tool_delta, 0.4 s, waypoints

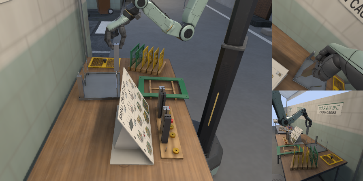R -102 384 1027, 0 100 0, -100 0 -8, 23, tips 20 32 148, 31 74 150, 8 75 150, -13 51 67. Base. Camera 737, 1 55 84, 100 -3 0

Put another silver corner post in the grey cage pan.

R500500515500500500485t501518495i498490497m500492497r500499501 B500500500
